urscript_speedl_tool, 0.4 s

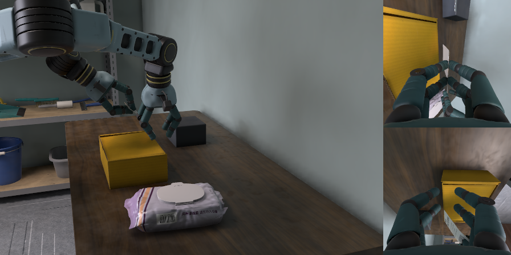R -89 296 1009, -5 96 26, -95 4 -32, 26, tips 19 -21 131, 19 21 131, -19 21 131, -19 -21 131. L -181 260 1113, 71 67 24, 63 -75 21, 0, tips 18 7 129, 19 -3 129, -19 -4 129, -19 7 130. Base. Camera 445, 0 28 96, 100 1 0

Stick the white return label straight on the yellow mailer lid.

speedl(in_tool([-0.001, 0.000, 0.000, 0.00, 0.00, 0.00]), a=5) # right
rq_move(195) # right
set_thumb([0.000, 0.000, 0.000]) # right
set_index([0.000, 0.000, 0.000]) # right
set_middle([0.000, 0.000, 0.000]) # right
set_ring([0.000, 0.000, 0.000]) # right
speedl(in_tool([-0.014, -0.008, -0.005, 0.00, 0.00, 0.02]), a=5) # left
rq_move(254) # left
set_thumb([0.000, 0.000, 0.000]) # left
set_index([0.000, 0.000, 0.000]) # left
set_middle([0.000, 0.000, 0.000]) # left
set_ring([0.000, 0.000, 0.000]) # left
set_base([0.000, 0.000, 0.000])
